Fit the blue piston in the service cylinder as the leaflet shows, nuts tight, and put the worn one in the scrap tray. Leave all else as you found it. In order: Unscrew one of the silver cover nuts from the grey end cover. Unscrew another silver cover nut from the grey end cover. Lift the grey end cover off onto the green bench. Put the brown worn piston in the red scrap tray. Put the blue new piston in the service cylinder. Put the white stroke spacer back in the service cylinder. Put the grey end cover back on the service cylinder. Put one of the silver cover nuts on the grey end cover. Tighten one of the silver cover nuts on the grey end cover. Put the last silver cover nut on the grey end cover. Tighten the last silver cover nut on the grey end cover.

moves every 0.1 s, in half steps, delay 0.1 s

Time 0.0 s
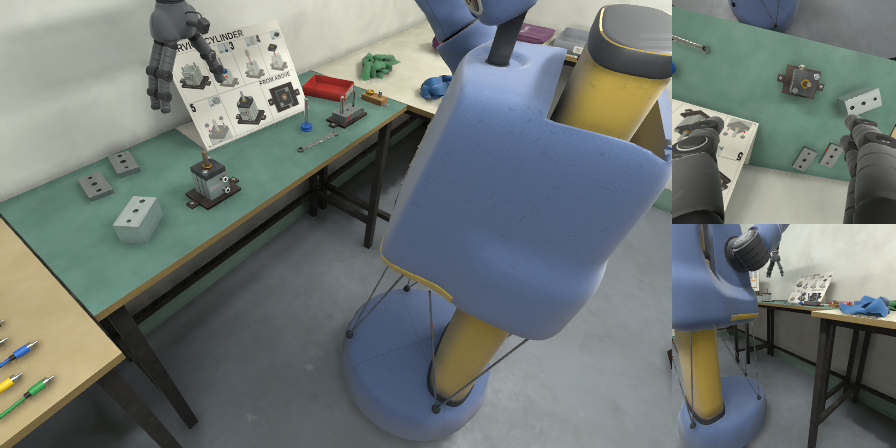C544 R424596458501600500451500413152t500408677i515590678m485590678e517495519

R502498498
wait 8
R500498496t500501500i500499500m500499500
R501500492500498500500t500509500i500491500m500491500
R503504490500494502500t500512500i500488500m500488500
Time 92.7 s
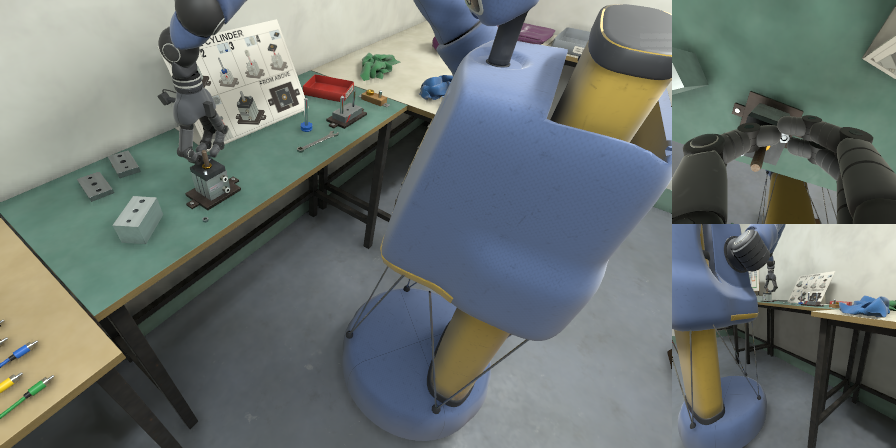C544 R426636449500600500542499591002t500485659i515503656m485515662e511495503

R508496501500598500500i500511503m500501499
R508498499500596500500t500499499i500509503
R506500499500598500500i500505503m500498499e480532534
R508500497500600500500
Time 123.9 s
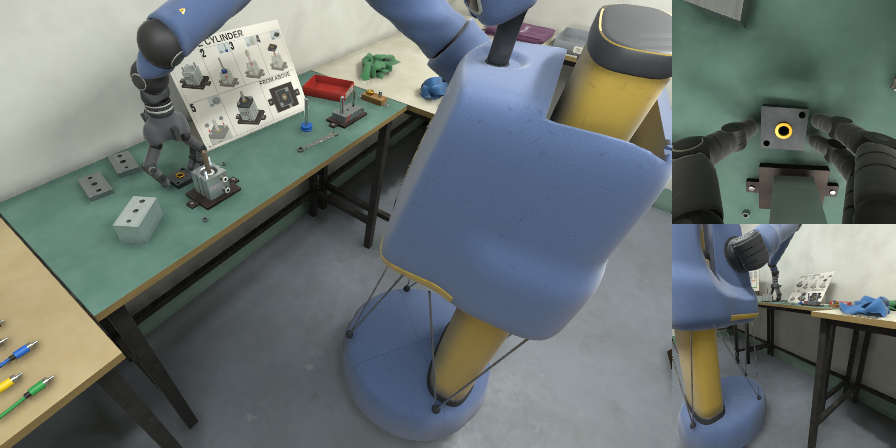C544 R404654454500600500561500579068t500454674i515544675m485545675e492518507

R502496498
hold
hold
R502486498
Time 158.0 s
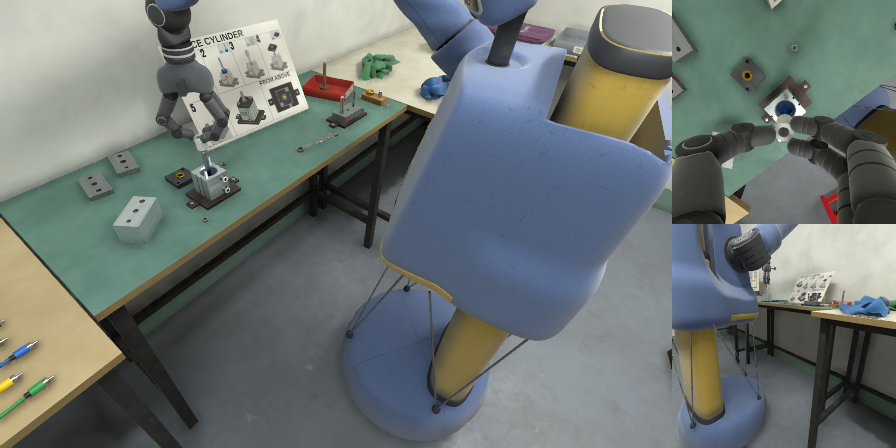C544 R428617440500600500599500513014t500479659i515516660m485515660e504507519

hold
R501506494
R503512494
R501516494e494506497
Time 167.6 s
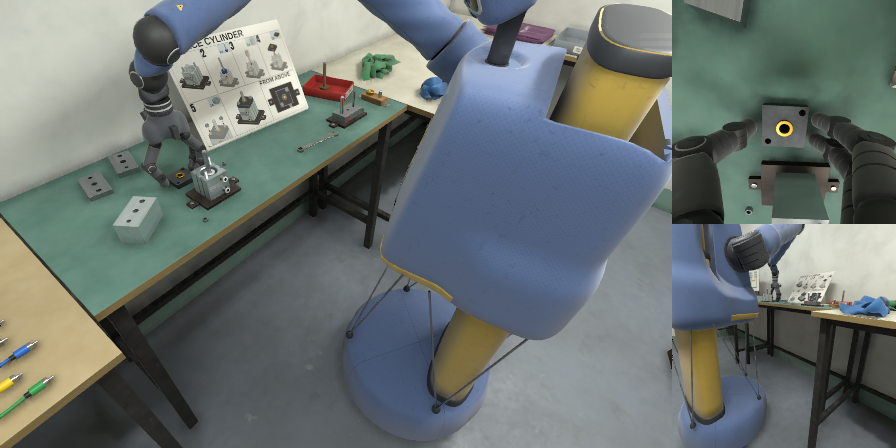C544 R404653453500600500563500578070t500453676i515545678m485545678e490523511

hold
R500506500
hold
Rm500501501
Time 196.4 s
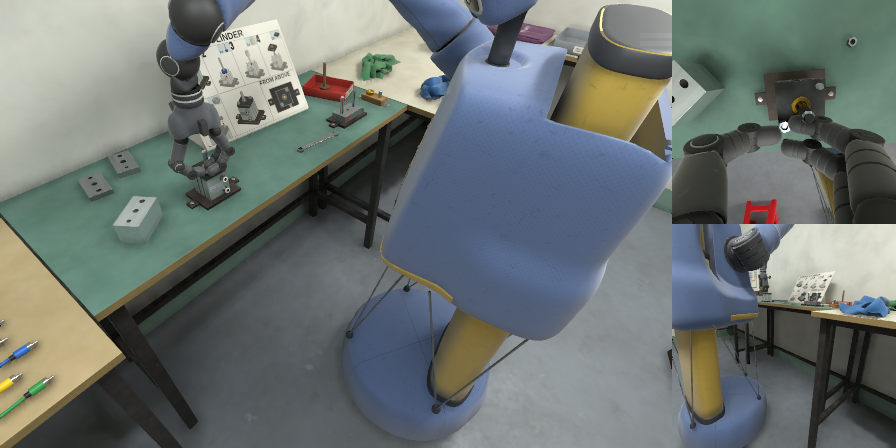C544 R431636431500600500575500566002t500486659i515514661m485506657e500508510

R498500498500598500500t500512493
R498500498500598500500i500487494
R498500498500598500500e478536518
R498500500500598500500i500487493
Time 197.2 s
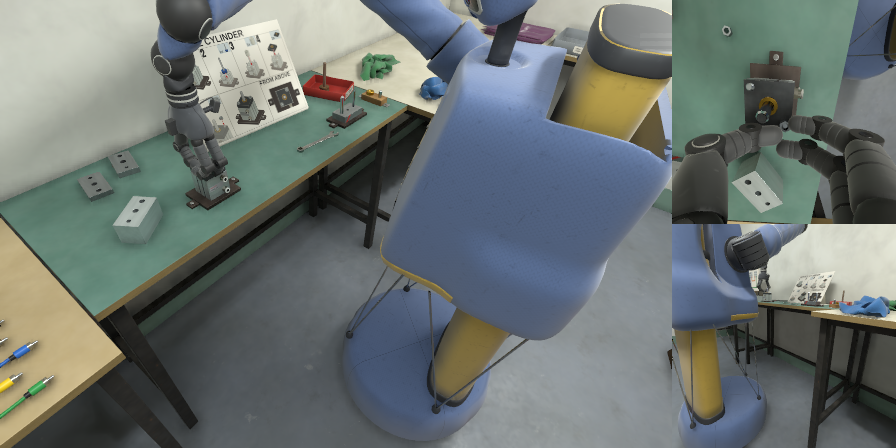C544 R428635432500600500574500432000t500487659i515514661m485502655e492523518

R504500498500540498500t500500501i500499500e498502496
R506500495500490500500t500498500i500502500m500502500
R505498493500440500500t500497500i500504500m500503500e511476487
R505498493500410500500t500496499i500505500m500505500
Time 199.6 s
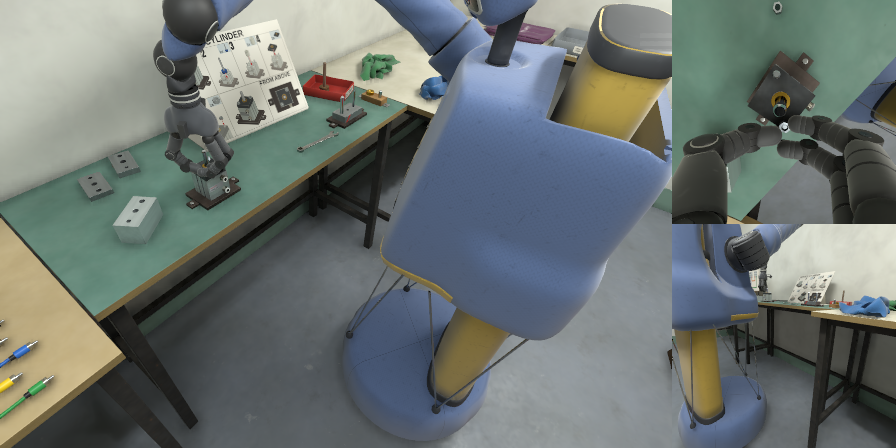C544 R429636431500600500598500483000t500486658i515514661m485503655e496515514

R498500500500598498500e480538516
R498500500500598498500
R500500498500578500500t500506497i500493497e487524509
R502500498500540500500t500499500i500499500e500502500
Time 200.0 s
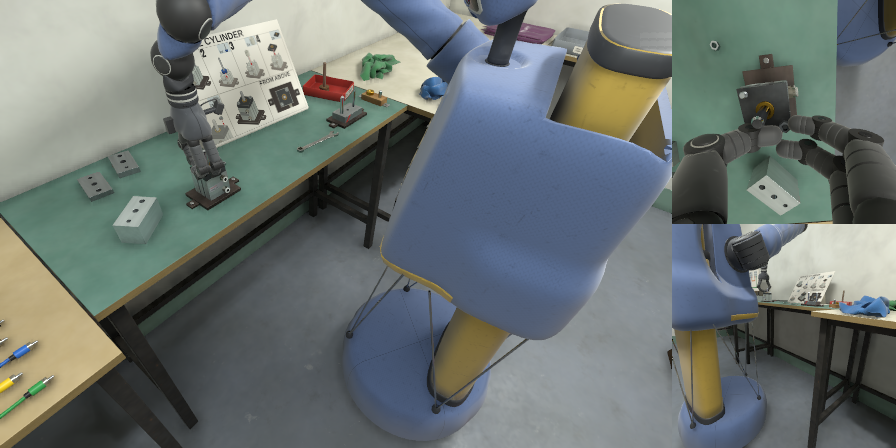C544 R428636432500600500559500420000t500486659i515514661m485502655e492523518

R504500496500492500500t500498500i500501500m500502500
R505498491500440500500t500497500i500503500m500503500e510476485
R505496493500410500500t500496500i500505500m500505500e516466480
R506498495500402502500t500496500m500509502
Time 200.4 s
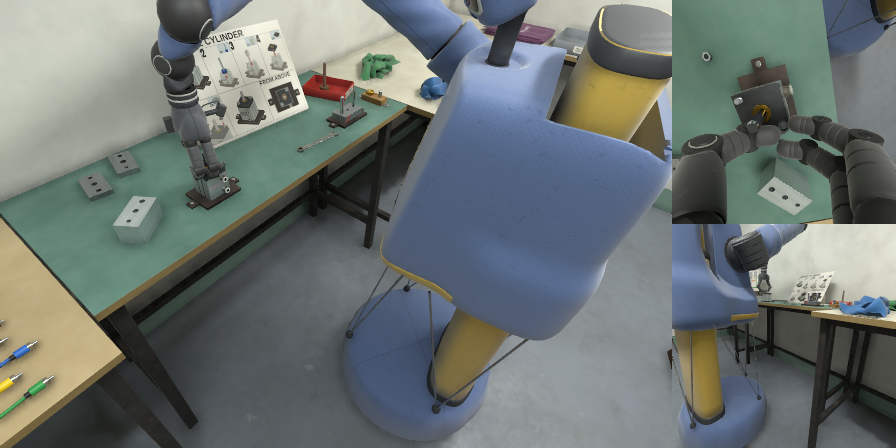C544 R429636431500600500563500422002t500484659i515515661m485503655e493520516

R506498495500402502500t500498500i500501499m500510503
R506496497500400500500m500509503e518466478
R508498499502400500500m500506503
R508498499500402500500m500504502
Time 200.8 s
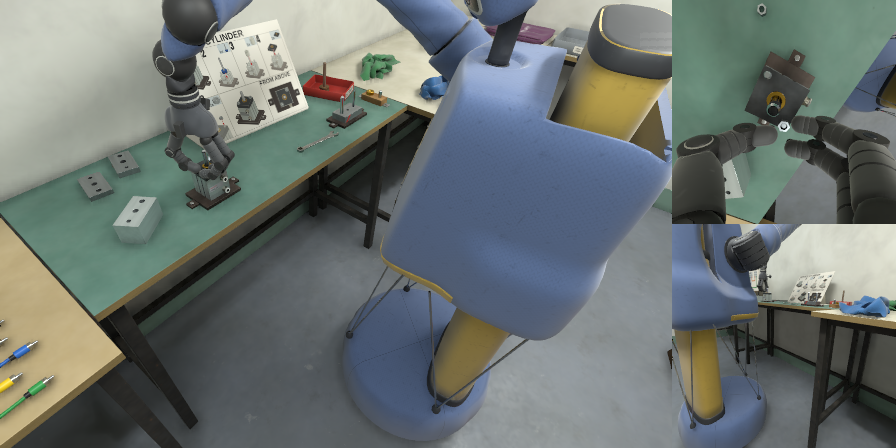C544 R430636431500600500599500487012t500481659i515518661m485513658e497512511

R506498501500402500500t500507500i500495500m500497502e522468482
R504498504500400502500t500506500m500496501
R506498499500424502500t500505500i500495500m500495500
R504498500500466500500t500499500i500494500m500495500
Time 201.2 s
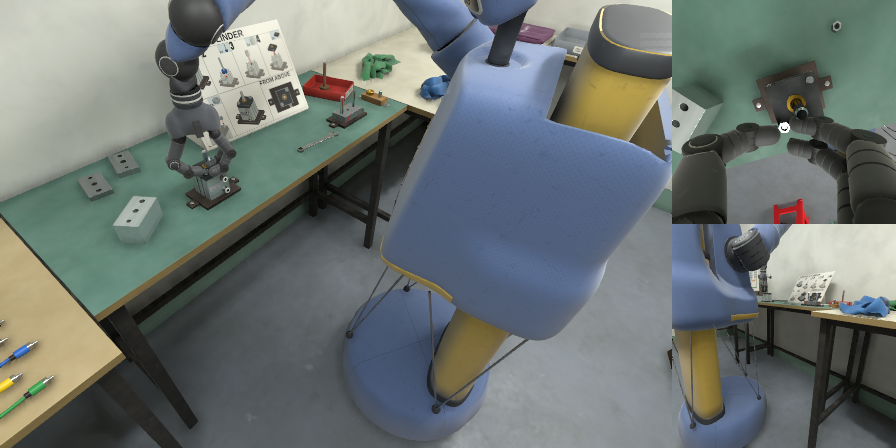C544 R431636431500600500580500559007t500485659i515514660m485513660e502504506

Rt500499499i500499499m500495500
Rt500502498i500497498m500499499
Rt500507496i500494496m500497497
Rt500509495i500493496m500496497
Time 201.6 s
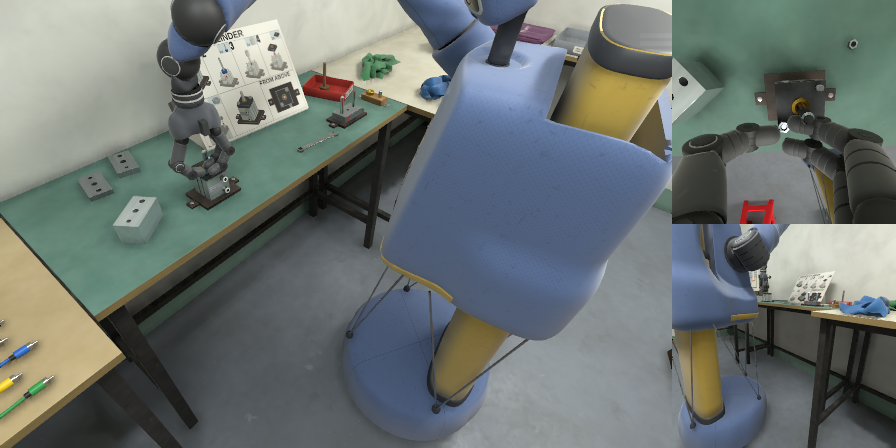C544 R431636432500600500571500571004t500484659i515513661m485508660e503503505

R502498498
R502498496t500509495i500491495
Rt500510495i500490495m500498499
Rt500510494i500488494m500497498
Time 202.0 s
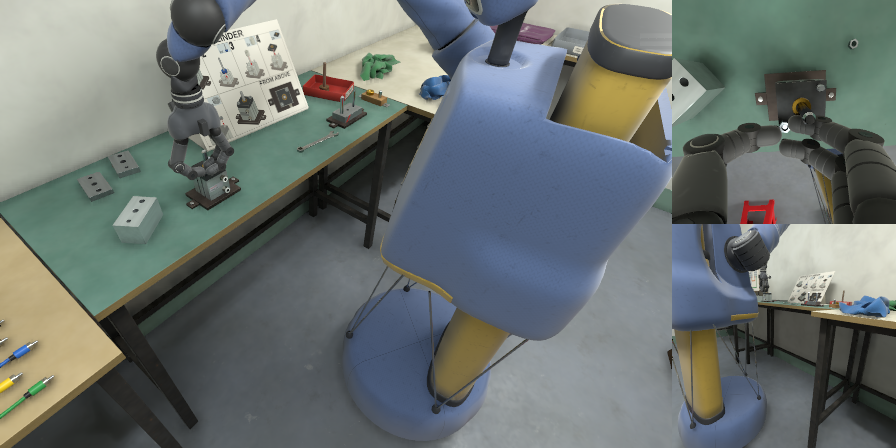C544 R431636431500600500571500571001t500486659i515514661m485505657e503503505

Rt500511493i500487493m500497498
Rt500512493
R502498498500506500500i500486493m500498500
R502500496500542500500i500485493m500498500
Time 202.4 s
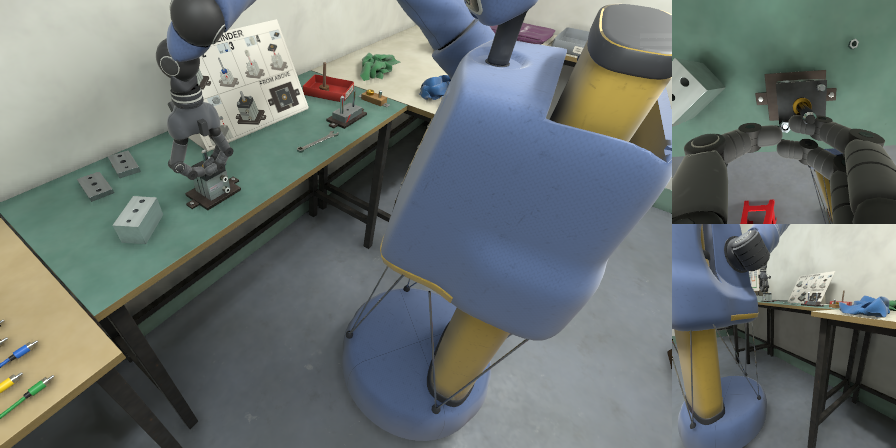C544 R431636431500600500571500571000t500486659i515515661m485502656e503503505

R499500494500578500500e480530520
R497500494498594500500t500513492m500498499
R497500494498598500500
R498500496500598500500e474538521
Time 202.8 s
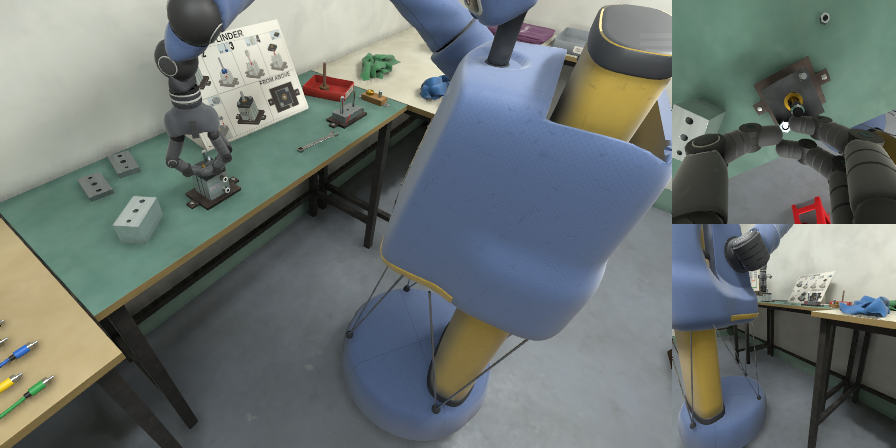C544 R430636431500600500596500529000t500487659i515515662m485501656e500508509

R498500496500598498500
R498502496500600498500e476540521
R498502498500598500500
R500502498500598500500e480538518
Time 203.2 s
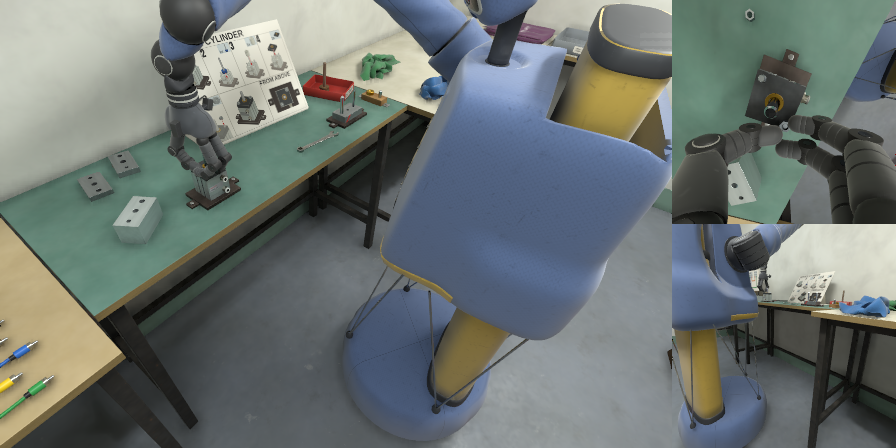C544 R429635431500600500590500456000t500487660i515514662m485501656e495516513

R500502498498592500500t500510494i500488494
R502502496500560500500t500504498i500496498m500499500
R504500496500518500500t500499500i500501500m500501500
R505500491500466500500t500498500i500503500m500503500
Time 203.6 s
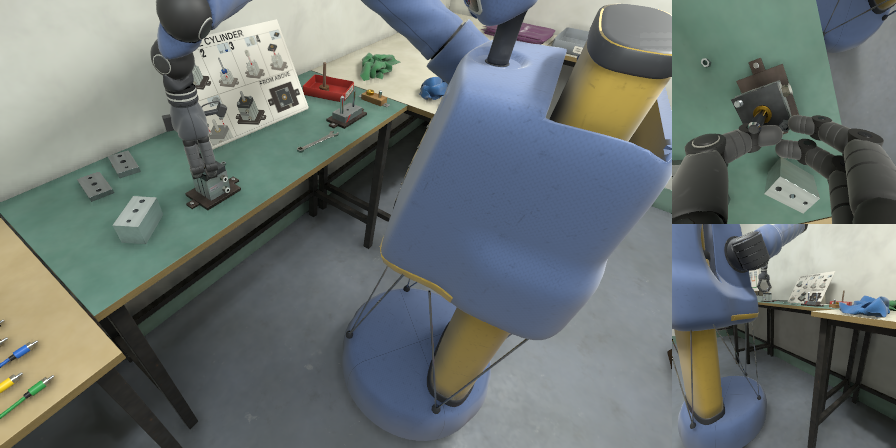C544 R428635432500600500547500412000t500486660i515514662m485501656e492522517

R505500491500422500500t500497500i500505500m500504500e510474483
R507498493502404500500t500496499i500505500m500505500e516466478
R507496493500402500500t500495499i500503499m500511502e518468480
R506498495500402500500t500498499i500500499m500511503e518468482
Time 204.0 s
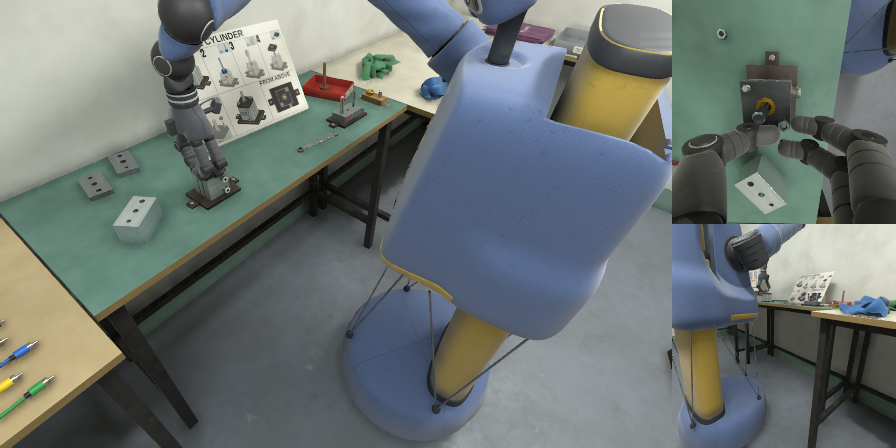C544 R429636431500600500582500443006t500483660i515518662m485504656e494517514

R506496499500402502500m500509504
R506496499500402500500m500505502
R506498501500402500500t500506500i500495499m500497501e522468480
R506500501500402500500t500506500i500494499
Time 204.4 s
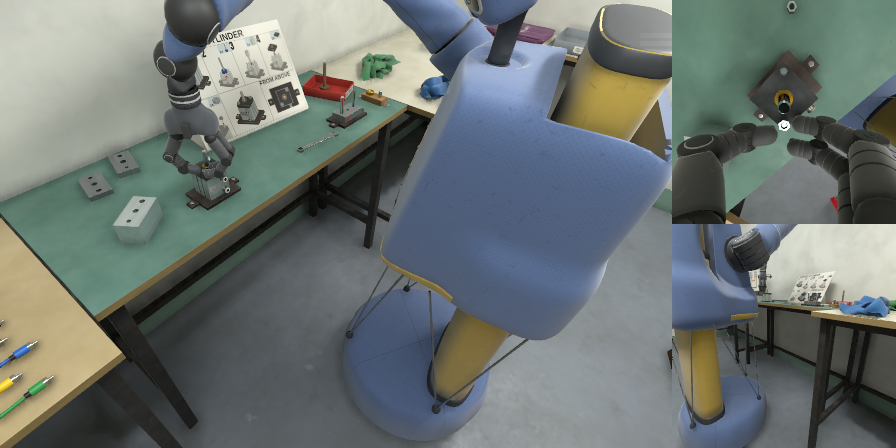C544 R430636431500600500599500515013t500481659i515518661m485515660e499509509

R506498501500408500500
R504498502500442500500t500504500i500498500m500495501
Rt500499499i500499499
Rt500500499i500498499m500501500
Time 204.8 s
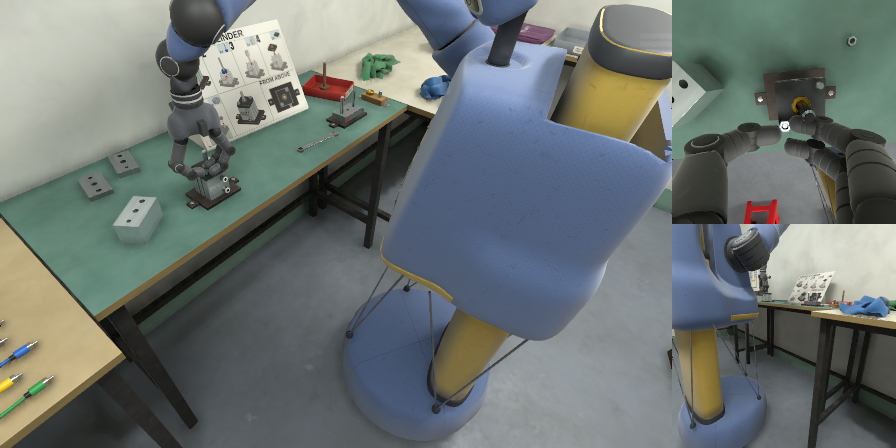C544 R431636431500600500571500570005t500486659i515515661m485511660e503503505

Rt500504497i500495498m500498498
R500498498500508502500t500509495i500492496m500495496
R500498496500542500500
R497500494500578500500t500505497i500494497m500499499e478530520
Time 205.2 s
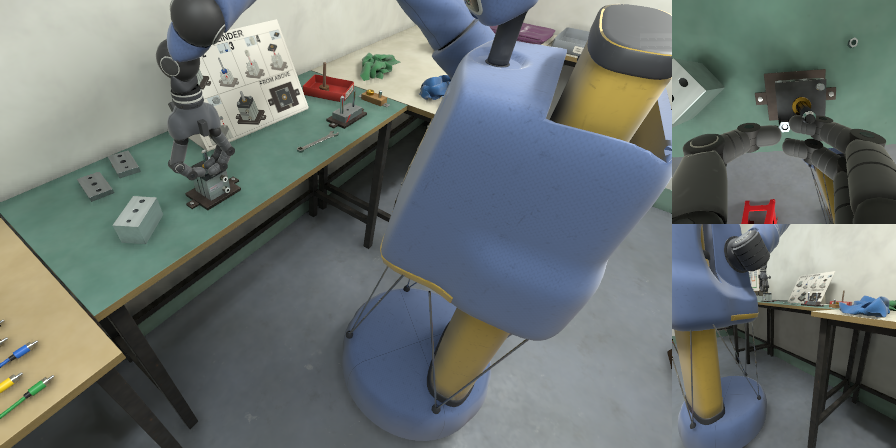C544 R431636431500600500572500569004t500486659i515515661m485508659e503503505

R497500494498594500500t500506496i500493496
R498500496500598500500t500507496i500492496m500501500e476538523
R498500496500598500500t500508495i500491495m500499499
R498500496500598500500t500509494i500490495m500497499
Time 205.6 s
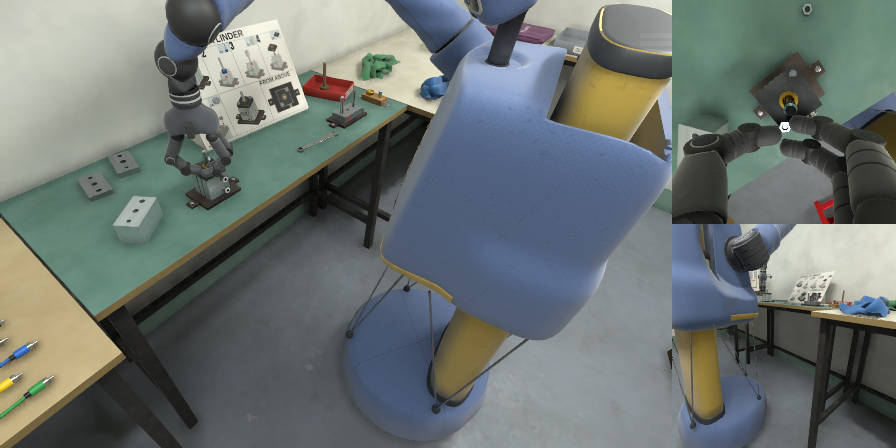C544 R430636431500600500599500510003t500486659i515515661m485506658e499510510

R498500498498598498500t500510493i500489494m500497498e476538521
R498500498498598498500t500512493m500497499
R500500498500600500500i500488494m500498499
R500500498500590500500t500510495i500490496
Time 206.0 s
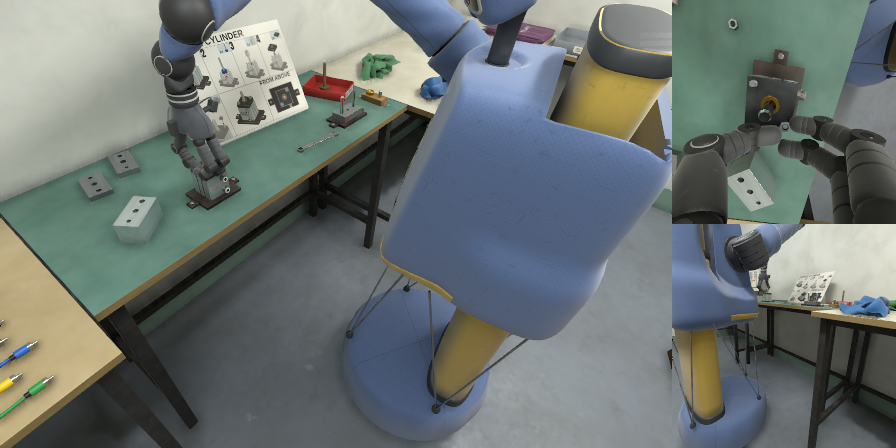C544 R429636431500600500579500439001t500486659i515515661m485504656e494518515

R502500496500558500500t500503498i500497498m500501500e489522507
R503500494500520500500t500499500i500501500
R505498491500466500500t500498500i500502500m500503501
R505498491502422500500t500497499i500504500m500504500
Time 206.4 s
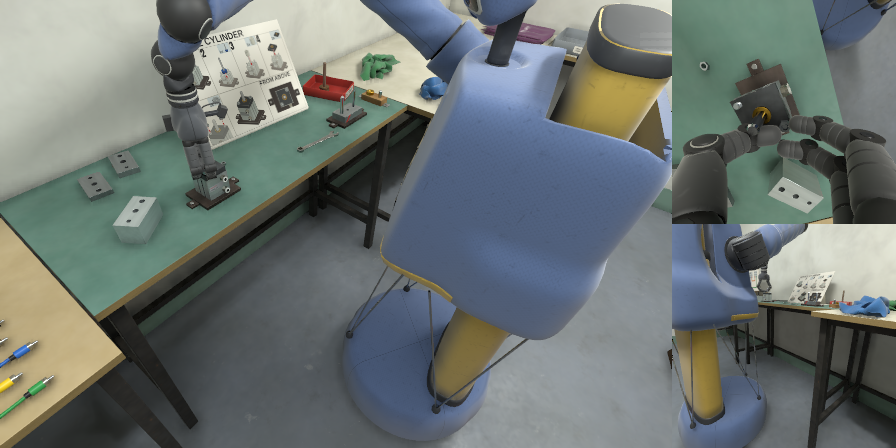C544 R428636432500600500546500411002t500485659i515515661m485503656e492522517

R507498493502402500500t500497499i500505500m500505500e516466476
R507498493500400500500i500501500m500508502e518464480
R506496497500402500500t500499500m500509503e518468482
R506496499500402500500
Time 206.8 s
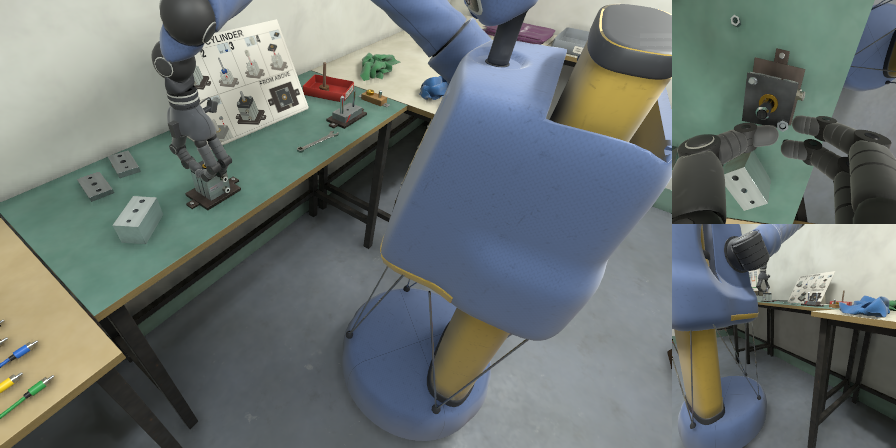C544 R430636431500600500592500460010t500481658i515519661m485509656e495515513

R506496499500402500500i500499499m500505502
R506498499500402500500t500506500i500495499m500498502e522466480
R506500501500402502500i500494499
R506498501500408502500i500495500m500496501
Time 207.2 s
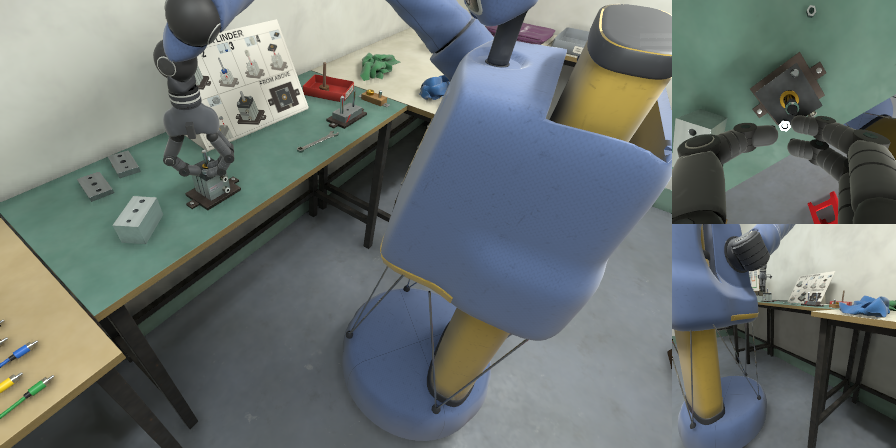C544 R431636431500600500594500534011t500482659i515517660m485515659e500508508

R504498502500442500500t500504500i500500501m500495500
Rt500499500i500500499m500495500
Rt500501499i500497499m500499499
Rt500505496i500493497m500497497
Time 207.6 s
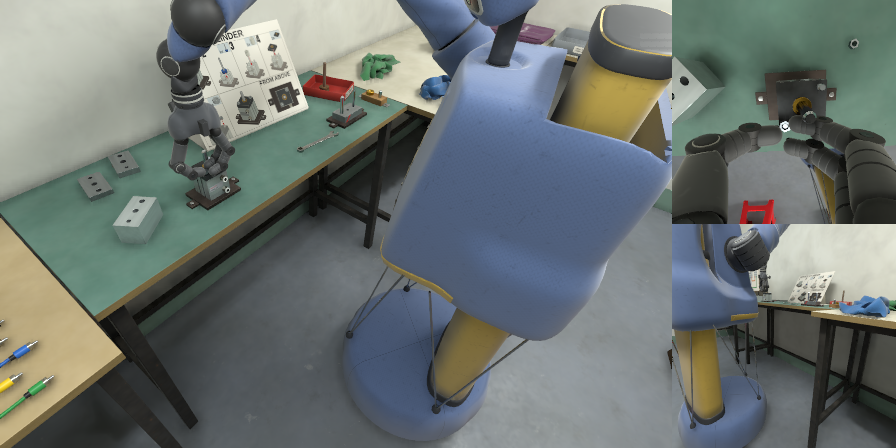C544 R431636431500600500570500571003t500486659i515515661m485510660e503503505

R502498498500508500500t500510494i500490496m500494496
R500498496500542500500t500511493i500489495m500493496
R497500494500578500500t500512492i500488494m500494497e480528518
R498500496500594500500t500512492
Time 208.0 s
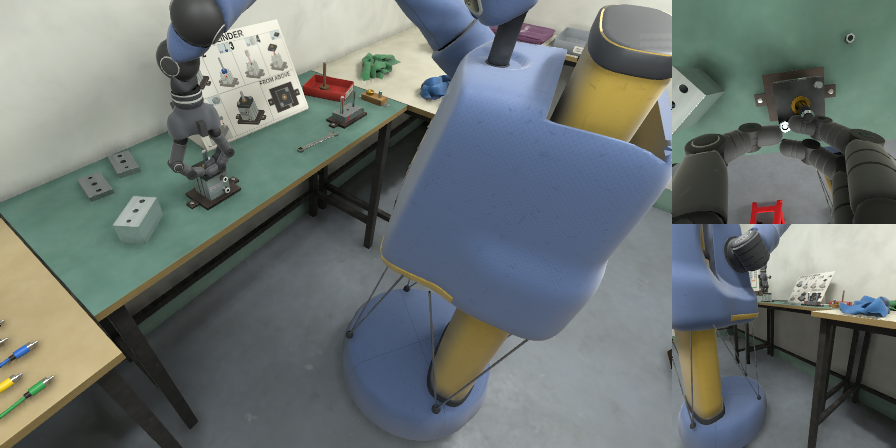C544 R431636431500600500580500560000t500487659i515514661m485504657e502505507

R498500496500598500500i500487494
R498500496498600500500e475540525
R498500498498598500500m500499500
R498500498500598500500
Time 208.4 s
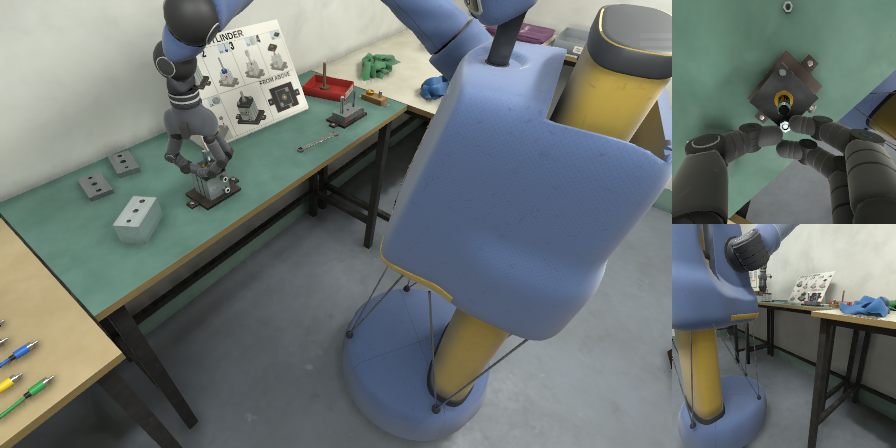C544 R430636431500600500600500492000t500487659i515514661m485502655e497512511

R498500498500598498500e478540517
R500500498500600498500
R500502500500594500500t500509494i500490495
R502500498500560500500t500503498i500497498
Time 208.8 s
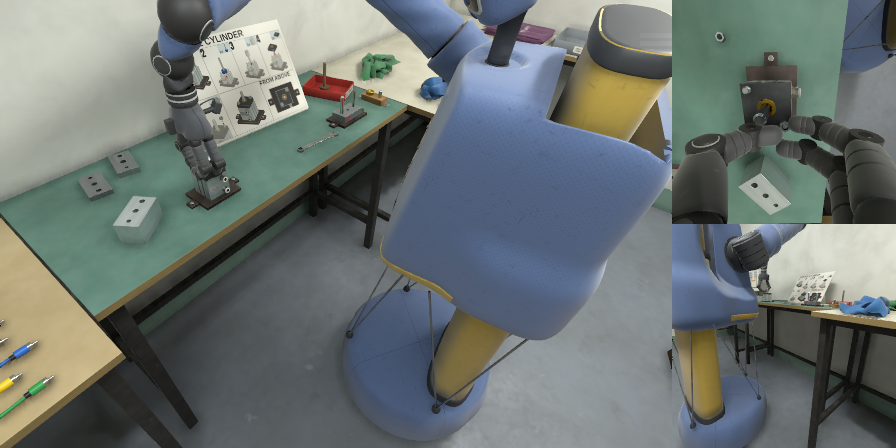C544 R428636432500600500567500426000t500487659i515514661m485502656e493520516

R504500496500518500500t500499500i500501500m500501500
R505500493500464500500t500498500i500503500m500503500e505486489
R505498491500422500500t500497500i500505500m500504500
R507496491500404502500t500496500i500505500m500505500
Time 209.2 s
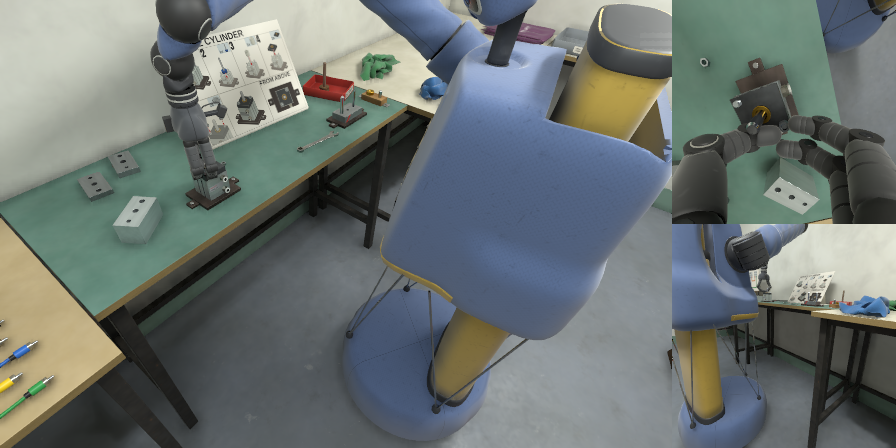C544 R428636432500600500556500417001t500485659i515515661m485502656e492521517

R508498495500402502500t500496499i500502499m500510502
R506498497502402500500t500498499i500500499m500510503e520464478
R506498497502400500500m500509504
R506496499500400500500t500501500i500499500
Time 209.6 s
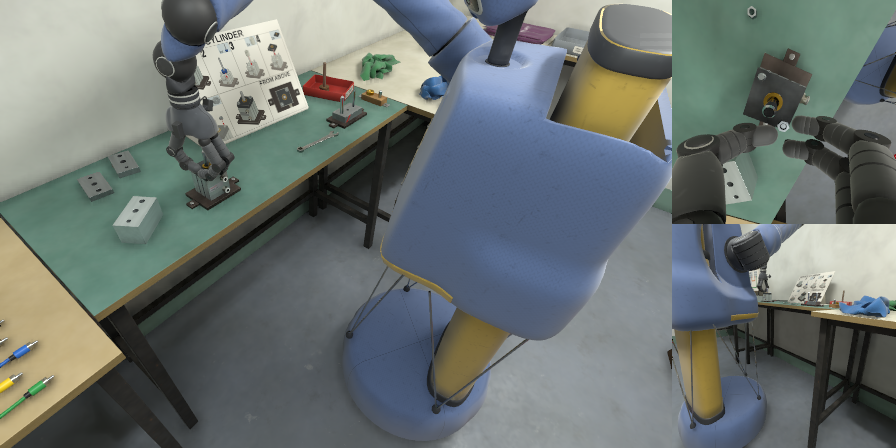C544 R430636431500600500597500477012t500481659i515518660m485511657e496514512

R506496501500400500500t500506500i500496500m500498502e522466483
R506498501500402500500i500495500m500496501
R506500501500410500500t500505500i500495500m500495500
R504500502500444500500t500504500i500495500m500495500
